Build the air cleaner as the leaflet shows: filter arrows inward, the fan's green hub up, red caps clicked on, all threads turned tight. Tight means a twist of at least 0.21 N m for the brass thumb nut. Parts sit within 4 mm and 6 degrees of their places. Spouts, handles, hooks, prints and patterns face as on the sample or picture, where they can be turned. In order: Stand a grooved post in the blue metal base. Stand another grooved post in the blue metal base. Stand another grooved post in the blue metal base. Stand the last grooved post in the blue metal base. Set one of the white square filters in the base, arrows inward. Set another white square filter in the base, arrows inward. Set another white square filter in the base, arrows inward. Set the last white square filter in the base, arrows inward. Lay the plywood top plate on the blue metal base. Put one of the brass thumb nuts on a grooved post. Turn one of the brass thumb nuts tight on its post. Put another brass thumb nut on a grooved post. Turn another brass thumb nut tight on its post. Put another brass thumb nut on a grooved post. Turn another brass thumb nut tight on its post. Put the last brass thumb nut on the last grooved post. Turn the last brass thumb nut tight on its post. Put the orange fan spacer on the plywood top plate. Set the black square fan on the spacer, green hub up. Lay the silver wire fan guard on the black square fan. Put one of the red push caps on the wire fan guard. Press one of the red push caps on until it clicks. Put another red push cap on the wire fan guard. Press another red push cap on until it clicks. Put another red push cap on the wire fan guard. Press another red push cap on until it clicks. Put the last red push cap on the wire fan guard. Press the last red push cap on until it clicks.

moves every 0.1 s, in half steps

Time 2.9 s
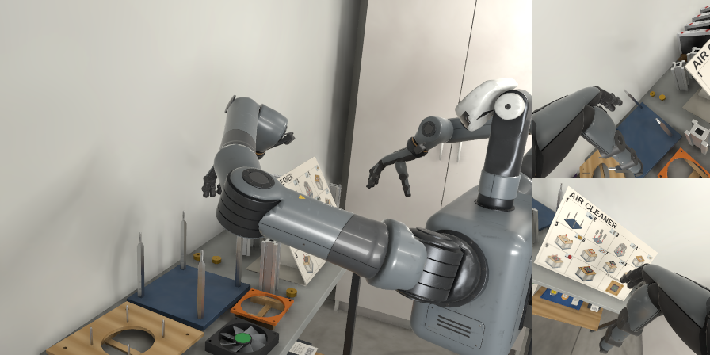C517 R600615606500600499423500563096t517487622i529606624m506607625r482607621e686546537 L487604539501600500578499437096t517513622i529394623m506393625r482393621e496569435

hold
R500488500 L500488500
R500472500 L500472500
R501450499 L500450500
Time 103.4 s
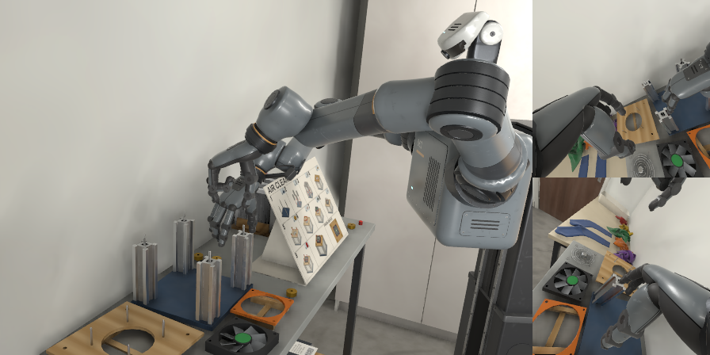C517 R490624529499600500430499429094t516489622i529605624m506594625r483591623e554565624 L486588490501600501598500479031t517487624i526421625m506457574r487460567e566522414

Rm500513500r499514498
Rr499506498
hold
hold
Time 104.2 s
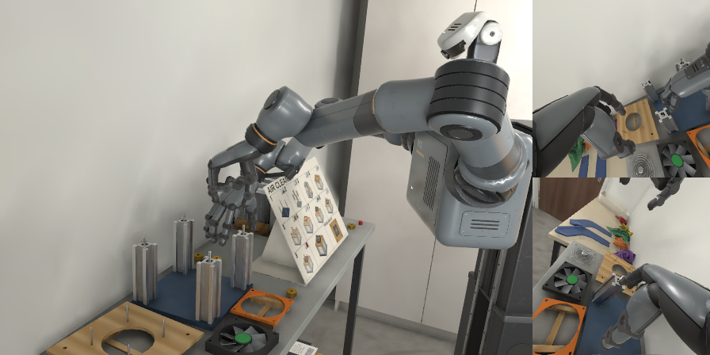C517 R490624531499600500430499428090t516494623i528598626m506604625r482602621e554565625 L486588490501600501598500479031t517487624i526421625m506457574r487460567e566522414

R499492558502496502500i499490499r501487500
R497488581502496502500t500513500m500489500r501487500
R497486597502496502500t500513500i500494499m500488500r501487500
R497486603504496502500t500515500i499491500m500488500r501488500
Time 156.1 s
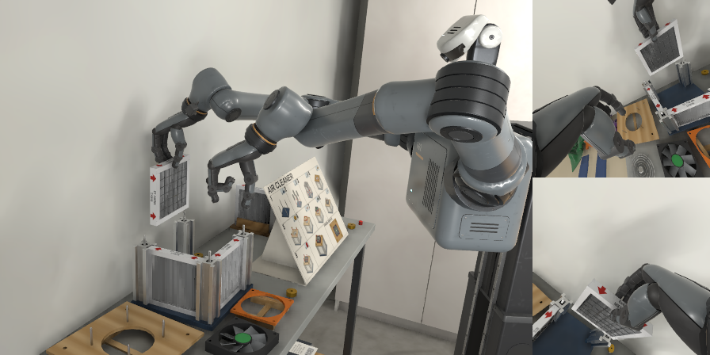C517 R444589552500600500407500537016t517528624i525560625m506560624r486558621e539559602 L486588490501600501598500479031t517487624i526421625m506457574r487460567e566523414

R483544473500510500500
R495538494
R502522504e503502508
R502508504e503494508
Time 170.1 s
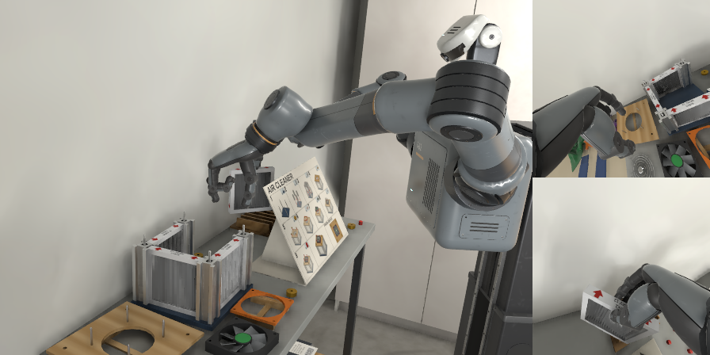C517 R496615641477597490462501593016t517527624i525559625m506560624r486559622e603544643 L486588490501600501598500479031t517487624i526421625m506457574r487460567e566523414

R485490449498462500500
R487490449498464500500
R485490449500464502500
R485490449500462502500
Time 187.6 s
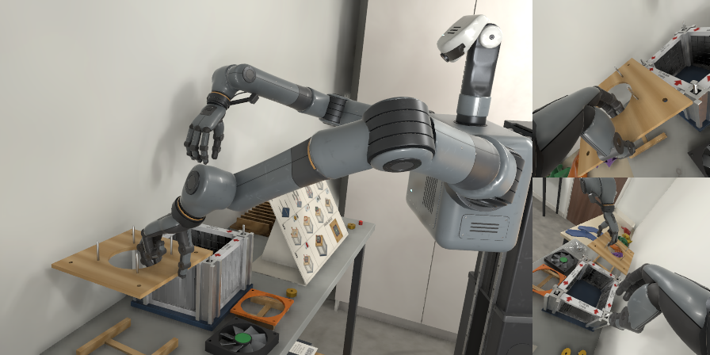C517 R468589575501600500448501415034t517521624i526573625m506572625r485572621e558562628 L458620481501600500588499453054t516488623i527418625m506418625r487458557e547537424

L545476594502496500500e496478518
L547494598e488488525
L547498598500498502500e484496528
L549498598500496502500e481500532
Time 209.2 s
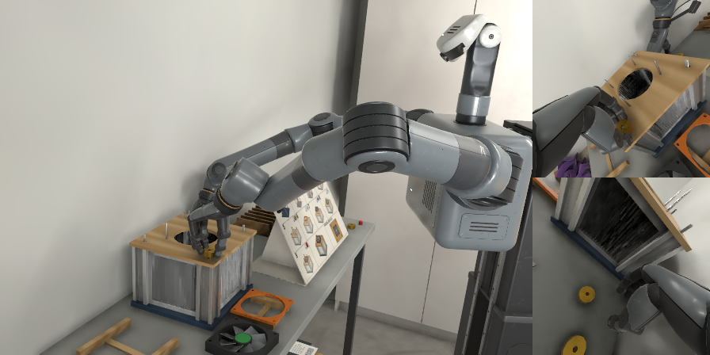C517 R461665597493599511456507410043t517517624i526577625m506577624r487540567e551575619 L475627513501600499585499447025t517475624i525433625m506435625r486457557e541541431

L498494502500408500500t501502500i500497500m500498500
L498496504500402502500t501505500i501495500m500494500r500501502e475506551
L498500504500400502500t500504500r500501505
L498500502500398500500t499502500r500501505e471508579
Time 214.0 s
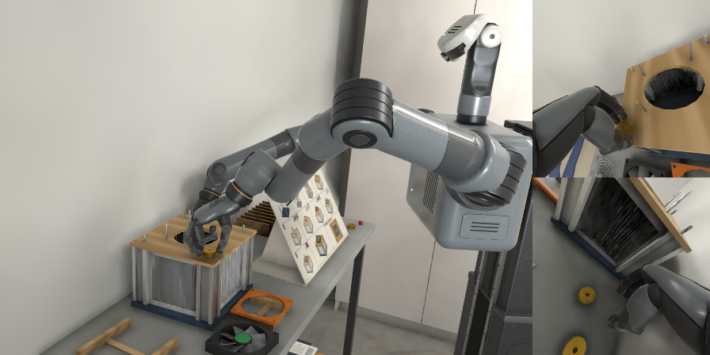C517 R461665597493599511456507410043t517517624i526577625m506577624r487540567e551575619 L475626513501600501598499521032t517477624i526431625m506428625r487458558e538534445

L496498502498390500500i500495500r500501505e478510590
L498502500498390500500i500499500m500500499r500501506
L500502500498390500500t499500500r500501505
L500504498498390498500e486544590
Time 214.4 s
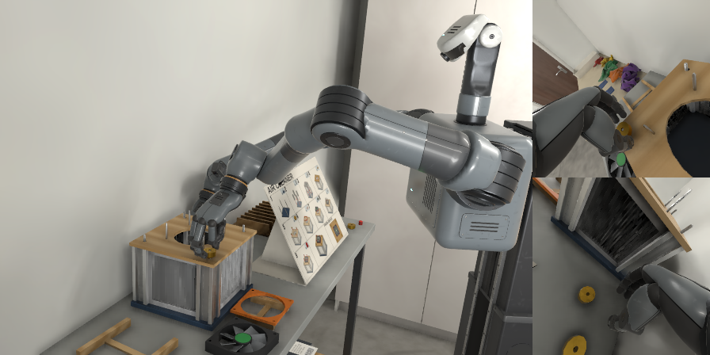C517 R461665597493599511456507410043t517517624i526577625m506577624r487540567e551575619 L474626513500600500559500581035t517479624i526428625m506428625r487460564e534539463

L500504498500390498500
L500504500500390500500
L502506500500398498500
L502504500500436498500r500500501
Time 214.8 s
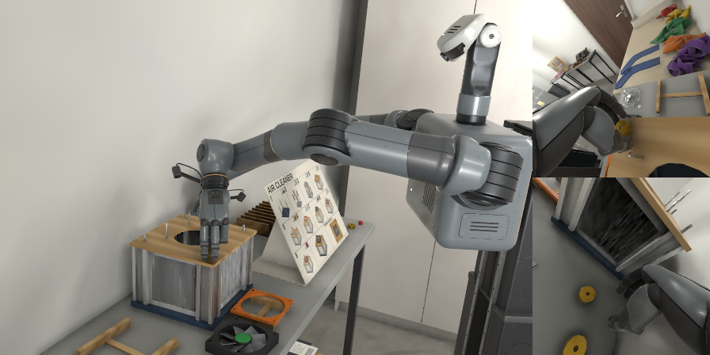C517 R461665597493599511456507410043t517517624i526577625m506577624r487540567e551575619 L474627513501600500477500597035t517479624i526428625m506428624r487460566e532551479

L502502500
hold
hold
Lt500496500i500503500m500502500
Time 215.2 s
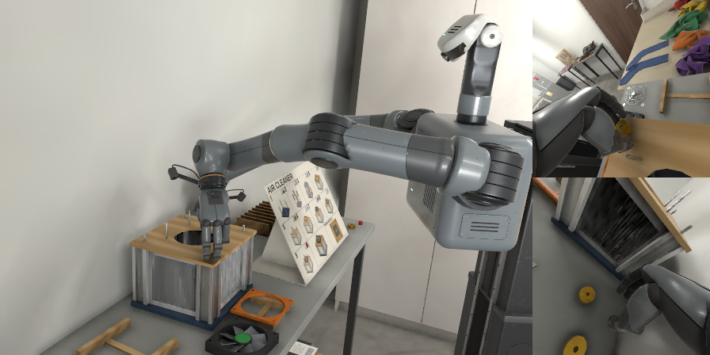C517 R461665597493599511456507410043t517517624i526577625m506577624r487540567e551575619 L475627513501600500473500596035t517479624i526428625m506428624r487460567e533553481

Lt500494500i499506500m500505500
L498500500500502500500
Lt500495500i499506500m500505500
L502500498500502500500t500496500i499506500m500505500
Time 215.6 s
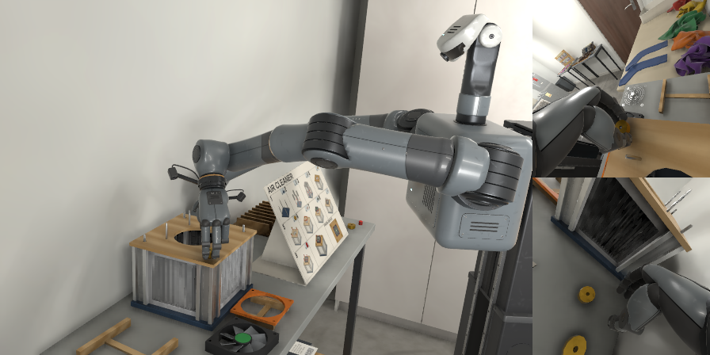C517 R461665597493599511456507410043t517517624i526577625m506577624r487540567e551575619 L474627513501600500474500597024t517473624i525434625m506432625r487460567e533553481

L502500500500510500500t500501500i499506500m500499500
L500500502500546500500t501496499i500502499m500501499r500500499e500466476
L500500502500582500500t501491497i500503498m500503498r500500497
L502500502500602500500t501487497i500505498m500506498
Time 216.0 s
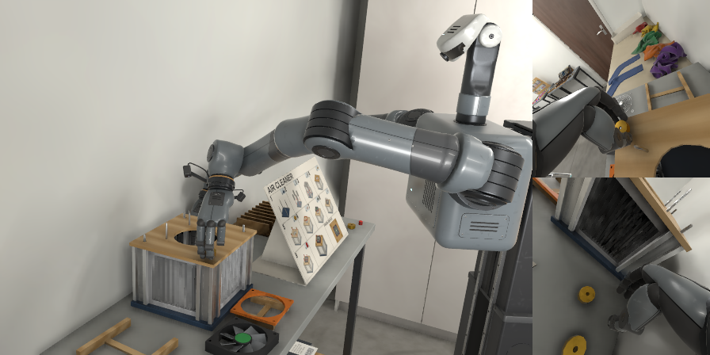C517 R461665597493599511456507410043t517517624i526577625m506577624r487540567e551575619 L474627513501600500507500600022t517473624i525436625m506433624r487460566e533547476

L502498500500608500500t500488497r500500497e507442427
L502498500500610500500i500506498r500500497
L502498498502610500500r500500497
R500498498 L502498496502608500500r500500497e520468410
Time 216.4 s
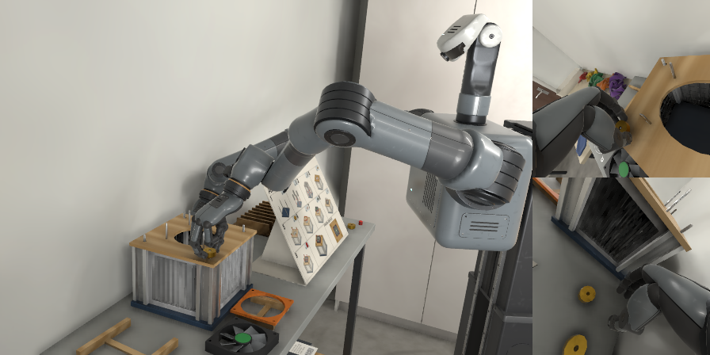C517 R461665597493599511456507410043t517517624i526577625m506577624r487540567e551575619 L475628514501600500584499554021t517472623i525436624m506434624r487460562e534537459

L502498496502608502500r500500497
R500498498 L501498494500608502500e524488413
L501498494500610500500i500505499r500499497
L499498492500610500500e523496442
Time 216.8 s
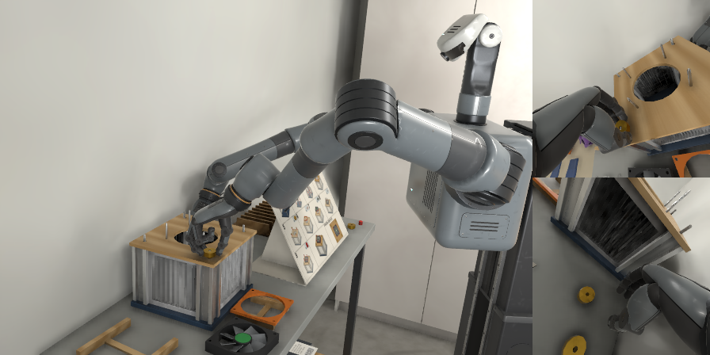C517 R461665597493599511456507410043t517517624i526577625m506577624r487540567e551575619 L476628514501600499597499475021t517472623i525436624m506433624r487460558e539534442

L499498492502602500500e520480474
R500500500 L495498492502562502500t499489497r500499499
L493498495502522502500
hold
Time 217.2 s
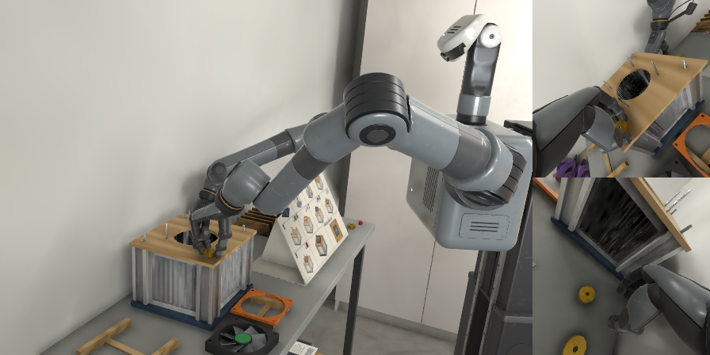C517 R461665597493599511456507410043t517517624i526577625m506577624r487540567e551575619 L476628513500600500580500440021t517471623i525435625m506433624r487458557e542531438

R500500500 L494498497t499490497r500499499
Lt499492498i500505499m500504499
L493496495500496500500t500497500i500502500m500501500r500499500
L493496495500486500500t500501500i500499500m500499500r500501501
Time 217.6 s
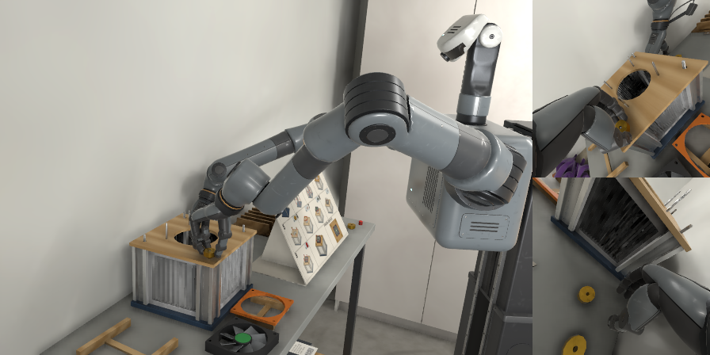C517 R461665597493599511456507410043t517517624i526577625m506577624r487540567e551576619 L476627513501600500581500441022t517472624i525435625m506432625r486457556e542531438

L494496497498450500500t500501500i500499500m500499500
L494496497500414500500t500502500i500498500m500498500e487516515
L494494499500396500500t500502500i500498500m500497500
L496494502500392500500t500505500i501494500m500495500r500500501e476500568
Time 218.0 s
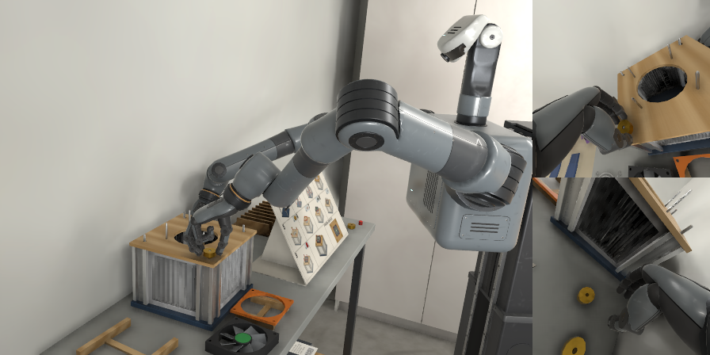C517 R461665597493599511456507410043t517517624i526577625m506577624r487540567e551576619 L475627512501600500600499501028t517475624i525432625m506430625r487459557e540533441

L498498504498390500500m500498500r500501505
L496500502498390500500t500504500m500499500r500501505e476512591
L498502500498390500500t500501500i500499500r500501506
L498500500498390500500r500500505
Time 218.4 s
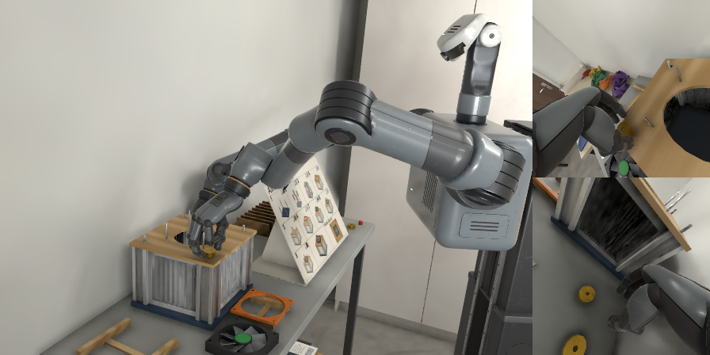C517 R461665597493599511456507410043t517517624i526577625m506577624r487540567e551575619 L474626513500600500567500574035t517479624i526427625m506428625r487460563e535536459

L500504500500390500500r500500504e488544583
L500506500500390500500
L500504500500390498500
L500504500500398498500
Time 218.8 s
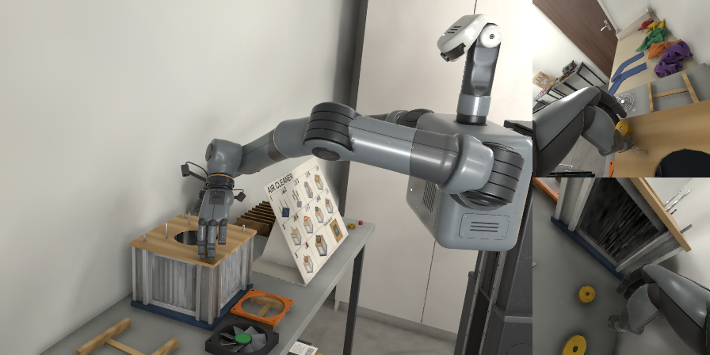C517 R461665597493599511456507410043t517517624i526577625m506577624r487540567e551575619 L474627513500600500491500600035t517479624i526428625m506428625r487460566e532548476

L502504498500438498500
L502502498500478500500
Le501498506
hold
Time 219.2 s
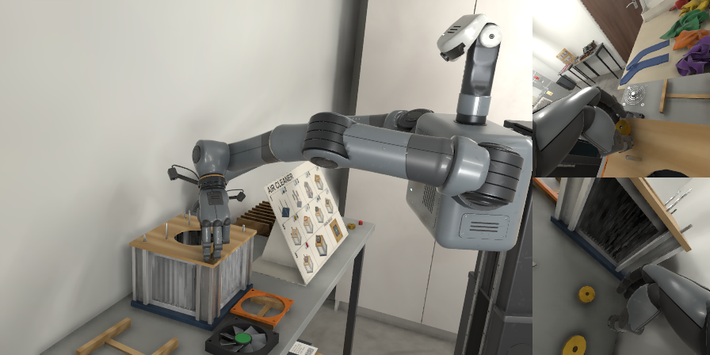C517 R461665597493599511456507410043t517517624i526577625m506577624r487540567e551575619 L475627513500600500473500596035t517479624i526428625m506428625r487460566e533553481

hold
hold
R500500500
L498500500
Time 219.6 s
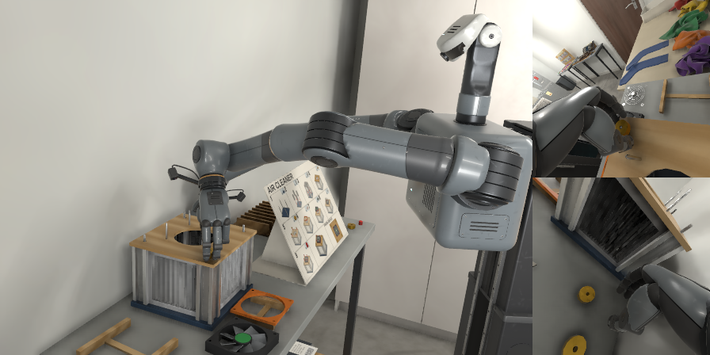C517 R461665597493599511456507410043t517517624i526577625m506577624r487540567e551575619 L474627513500600500473500596035t517479624i526428625m506428625r487460566e533553481

hold
hold
hold
Lt500497500i500505500m500503500
L500500500500502500500t500494500i499507500m500505500
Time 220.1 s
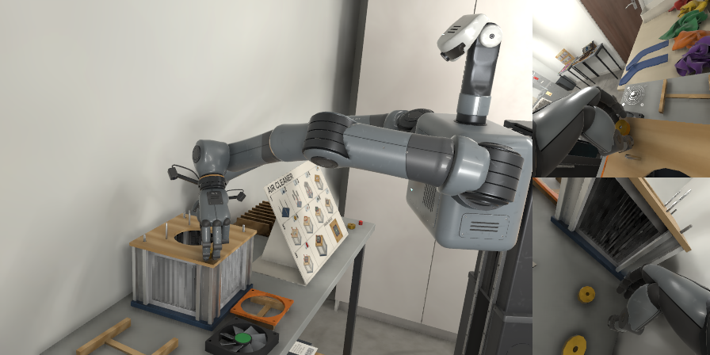C517 R461665597493599511456507410043t517517624i526577625m506577624r487540567e551575619 L474627513500600500473500596034t517478624i526428625m506428625r487460566e533553482

Lm500505500
L500500500500502500500t500495500i499507500m500505500
L500500500500502500500t500496500i499507500m500500499
L500500500500510500500t500496500i500503500
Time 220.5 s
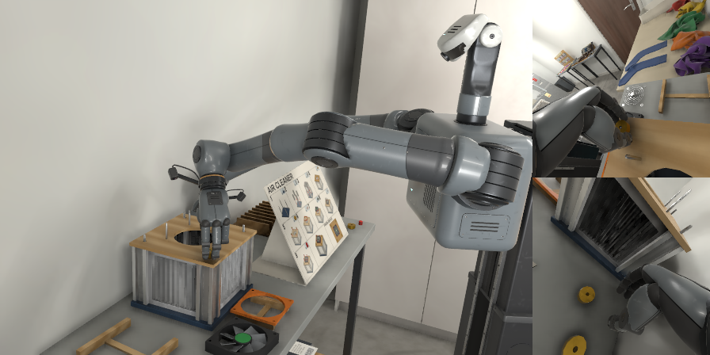C517 R461665597493599511456507410043t517517624i526577625m506577624r487540567e551575619 L474627513500600500475500597023t517473624i525435625m506433625r487460566e533553481

L500500502500544500500t500497499i500504499m500503499
L500500502500582500500t500492498i500505498m500505499r500500498e499446450
L502498500500602500500t500494498r500500497
L502498500500608500500t501493498i500506498
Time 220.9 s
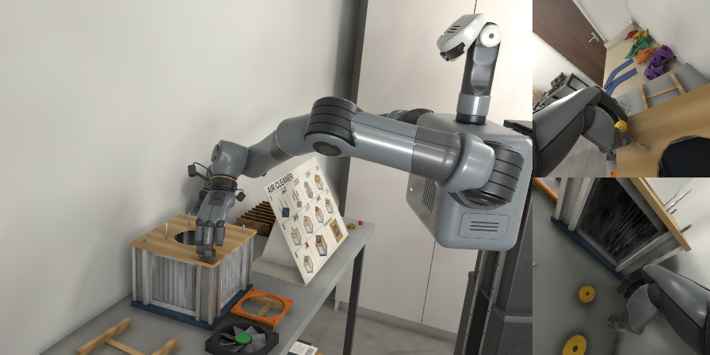C517 R461665597493599511456507410043t517517624i526577625m506577624r487540567e551575619 L474627513500600500527500596021t517473624i525437625m506434624r487460565e533544472

L502498500500610500500t501491497m500504499r500500497e511450423
L502498500500610500500t500489497r500500497
L502498498502608500500t500488497i500505498m500504499e518468414
R500498498 L502498496502608500500r500500497
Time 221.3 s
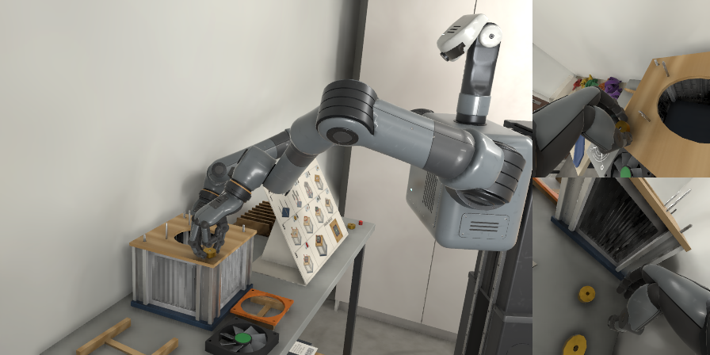C517 R461665597493599511456507410043t517517624i526577625m506577624r487540567e551575619 L474628514501600499589500546021t518473623i525437625m506434624r487460561e536535455

L501498494500608500500e524490411
L499498494500608500500r500499497
R500500498 L499498492502608500500e524494439
L497498492502602500500e520480474
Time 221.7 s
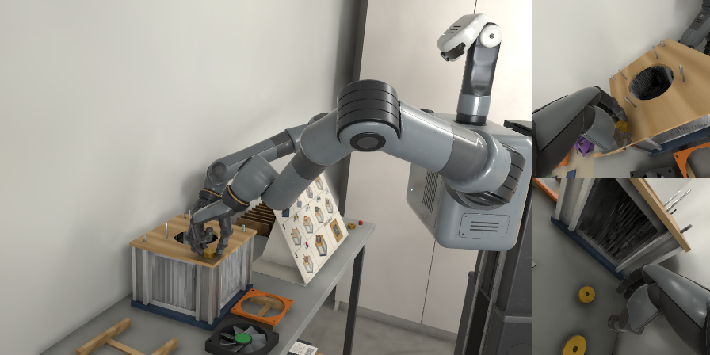C517 R461665597493599511456507410043t517517624i526577625m506577624r487540567e551575619 L475628514501600499597499476020t518472623i525437625m506434624r487459558e540533439

L495498492502564502500t499489497i500507498r500499499e510480497
Le504492500
hold
hold
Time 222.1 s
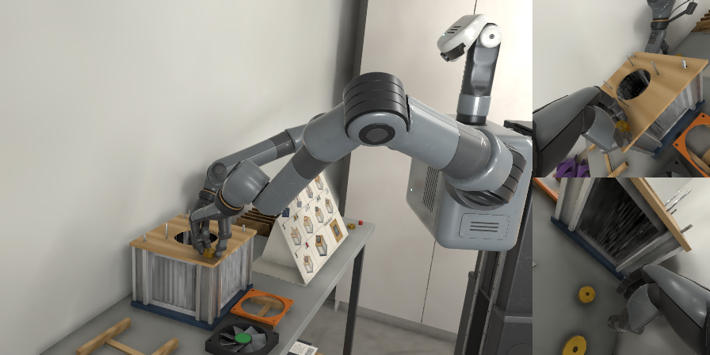C517 R461665597493599511456507410043t517517624i526577625m506577624r487540567e551576619 L476628513500600500580500440020t518472623i525436625m506434624r487458557e542531438

R500498500 L491496495t499492498i500505499r500499499
L491496495500488500500t500497500i500502500m500501500r500500499
R502500500 L491496495500450500500t500501500i500499500m500499500r500501500
L491494495500412500500t500501500r500501501e487518511
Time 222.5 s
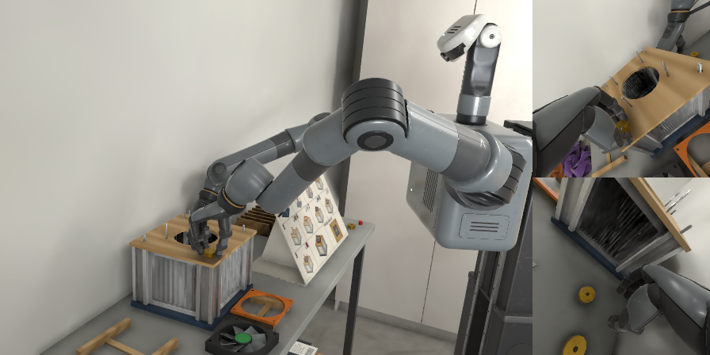C517 R461665597493599511456507410043t517517624i526577625m506577624r487540567e551575619 L475627513501600500592499461023t518474624i525435625m506433625r487458557e541533438

L494494497500394500500t500501500i500498500m500498500e482504544
L496494502500390500500t500501500i500498500m500497500
L496498502498390500500t500503499i501494499m500495500r500500501e475506583
L496500502498390500500t501503499r500501505
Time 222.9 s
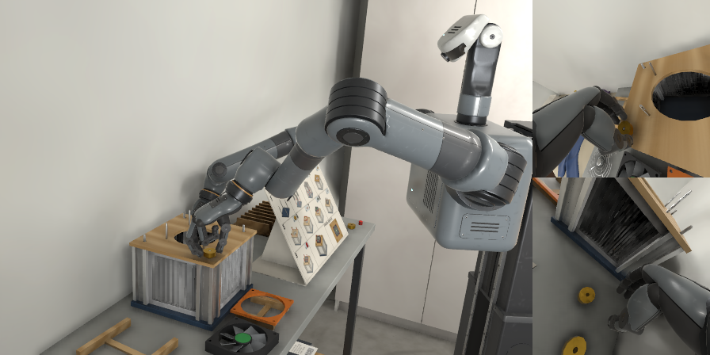C517 R461665597493599511456507410043t517517624i526577625m506577624r487540567e551575619 L474626513501600500591499541031t517477624i526431625m506429625r487458558e537534450

L498500502498390500500t500503499m500498500r500502506e480522592
L500504500498390500500t500501500i500498500r500501506
L500504500498390500500r500500505
L500504500500390498500e492552583
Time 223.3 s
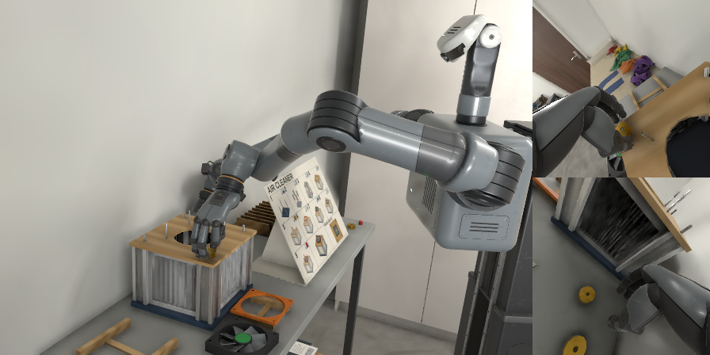C517 R461665597493599511456507410043t517517624i526577625m506577624r487540567e551575620 L474627513500600500541500591035t517479623i526428624m506428625r487460564e533541468

L500504500500390498500
L500504500500398500500r500500501
L502506500500438500500
L502502500500478500500
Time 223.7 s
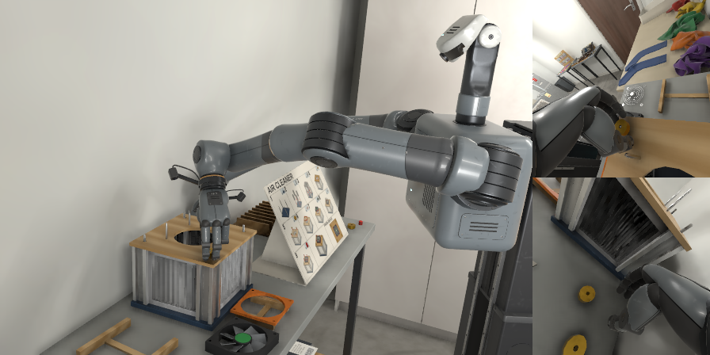C517 R461665597493599511456507410043t517517624i526577625m506577624r487540567e551575620 L474628513500600500473500596035t517479623i526428624m506428625r487460567e533553481

hold
hold
hold
hold
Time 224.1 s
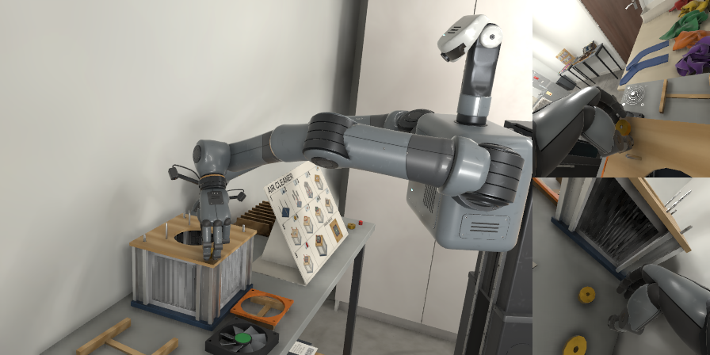C517 R461665597493599511456507410043t517517624i526577625m506577624r487540567e551575620 L475627513500600500473500596035t517479623i526428624m506428625r487460567e533553482

Lt499496500i500504500m500505500
L500500498500502500500
Lt500496500m500505500
L500500500500502500500t500496500i500504500m500505500
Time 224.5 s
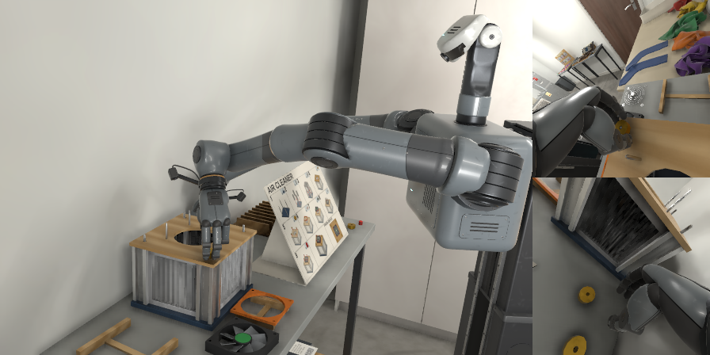C517 R461665597493599511456507410043t517517624i526577625m506577624r487540567e551575620 L474627513500600500474500597027t517475623i525431624m506433625r487460567e533553481

Li500504500m500501500
L500500500500510500500t500497500
L500500502500546500500t500501500i500504500m500500499e500464474
L500500502500582500500i500504500
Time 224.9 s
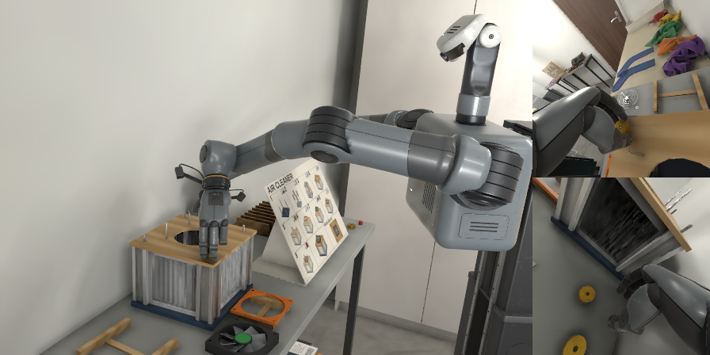C517 R461665597493599511456507410043t517517624i526577625m506577624r487540567e551575620 L474628513500600499498501600024t517474623i525435625m506432625r487460567e533550479

L502498500500602500500t500498500i500501500m500503499
L502498500500608500500t500493499i500502499m500505499r500500498
L502500500500610500500t500487497i500503498m500506498r500500497e511450423
L502500500500608500500t500487497i500503499
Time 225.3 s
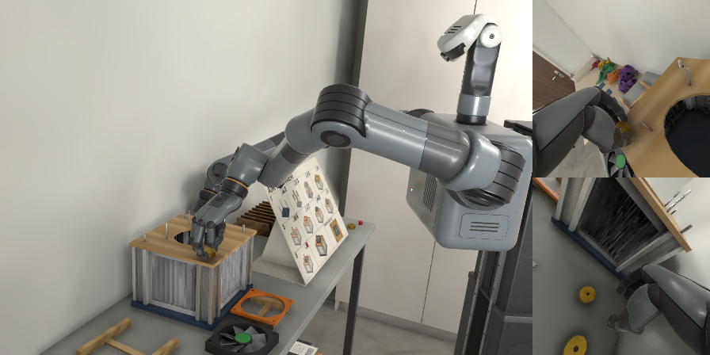C517 R461665597493599511456507410043t517517624i526577625m506577624r487540567e551575619 L474628513500600499563500577021t518473624i525437624m506434624r487460565e534538464

L502500498500608500500i500503499m500505498r500500497e518468414
L501500494502608500500r500500497
R498500496 L499500492502608500500e524490411
R498500496 L499500492500608500500r500500497e525496423
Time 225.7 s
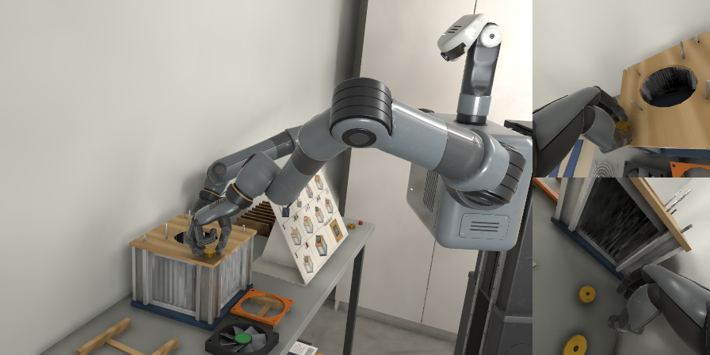C517 R461665597493599511456507410043t517517624i526577625m506577624r487540567e551576619 L475628514500600499600499496020t518472623i525437624m506434624r487460561e538534446

L497500492500608500500m500506499e523494442
L497500490502602500500e518482474
L493500493502564500500t498489497r500499497e510482495
L491500493e502494502
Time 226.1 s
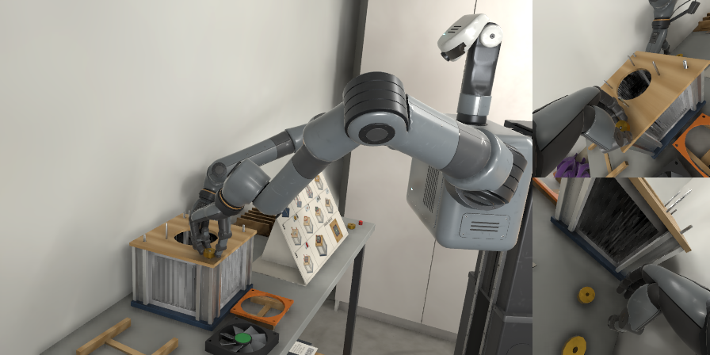C517 R461665597493599511456507410043t517517624i526577625m506577624r487540567e551575619 L476628513501600500580499440020t519471623i525437624m506434625r487459558e542531439

R500500500
hold
R500500500 L491500495t498492498m500505498r500499499
L491498495t499497500i500501500m500502500r500499500
L491498495500488500500t500501500i500499500m500499500r500500501
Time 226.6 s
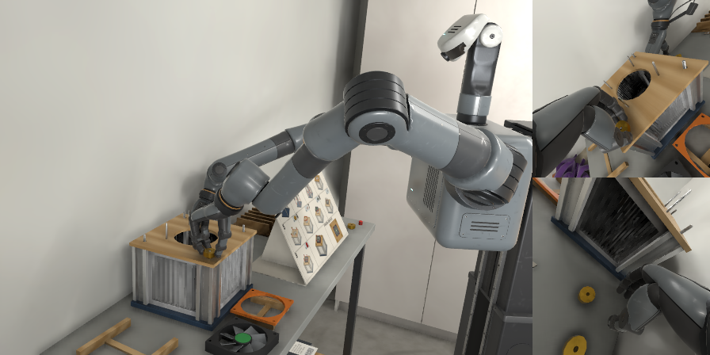C517 R461665597493599511456507410043t517517624i526577625m506577624r487540567e551575619 L476627513501600500581499441021t519472624i525436624m506434625r487458557e542530439

L491498495500450500500t500501500i500498500m500498500r500501501
L493498495500412500500t500501500i500498500m500498500e487518513
L494496497500394500500t500501500i500498500m500498500
L496494502498390500500t500504500i500496500m500495500r500500501e476502568
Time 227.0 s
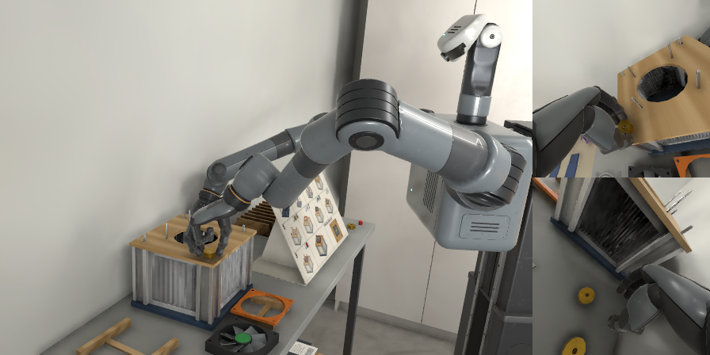C517 R461665597493599511456507410043t517517624i526577625m506577624r487540567e551575619 L475627512501600500600499501028t518476624i525433624m506431625r487459558e539533441

L496496504498390500500t499503499i500495500r500501505
L496498504498390502500t499503499m500497500e478512590
L498502500498390500500t499501500r500501506
L500502500500390500500r500500505e484530590
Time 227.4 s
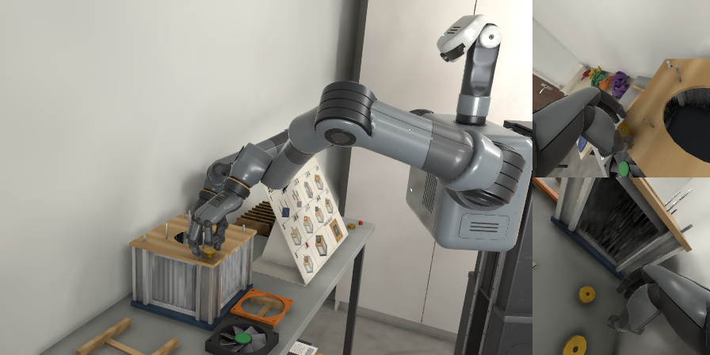C517 R461665597493599511456507410043t517517624i526577625m506577624r487540567e551576619 L474627513500600500568500574035t517479624i526429624m506427625r487460564e535536459

L500504500500388498500
L500504500500388498500
L502506500500390498500i500499501r500500501
L502506500500398498500
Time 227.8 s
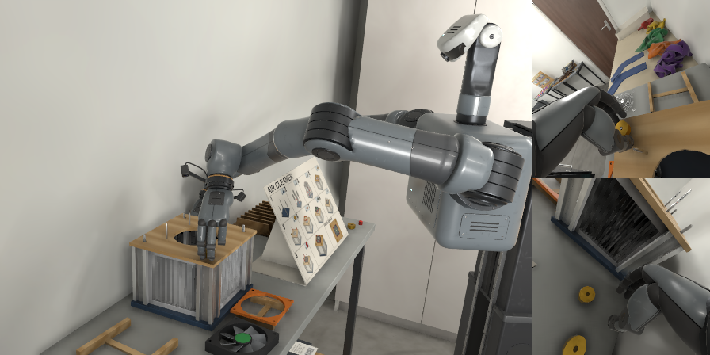C517 R461665597493599511456507410043t517517624i526577625m506577624r487540567e551575619 L474627513500600500491500600035t517479624i526428625m506427625r487460566e532548476

L502504500498438498500e505540550
L502502500498478500500
hold
hold
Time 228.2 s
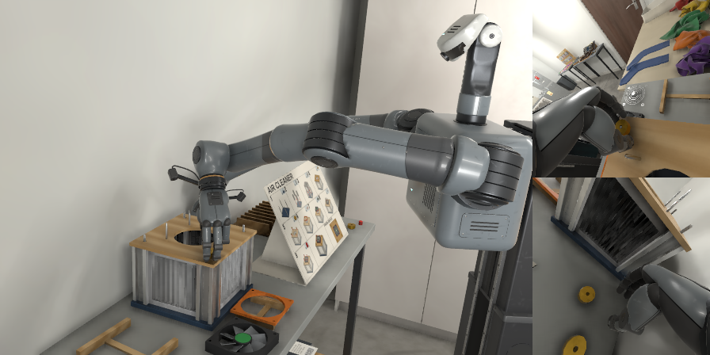C517 R461665597493599511456507410043t517517624i526577625m506577624r487540567e551575619 L475628513500600499473501596035t517479624i526428625m506427625r487460567e533553482

hold
hold
L498500500502502500500t499494500i499507500m500506500
hold
